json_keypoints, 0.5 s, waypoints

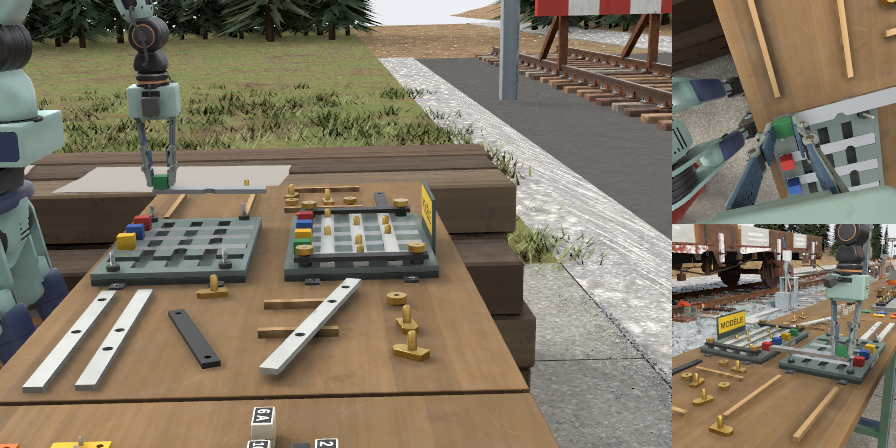R 337 -8 110, 1 5 -100, 100 -1 1, 29. Base. Camera 675 -1828 439, 1 97 -24, 100 -1 -2
{"arm": {"points": [336.5, -14.5, 229.5, 312.4, -7.8, 109.6, 361.8, -8.1, 109.8]}, "base": [0.0, 0.0, 0.000]}

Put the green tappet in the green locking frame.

{"arm": {"points": [315.5, -226.1, 230.2, 301.7, -212.8, 110.1, 341.2, -213.3, 112.0]}, "base": [-0.2, 0.1, 0.000]}
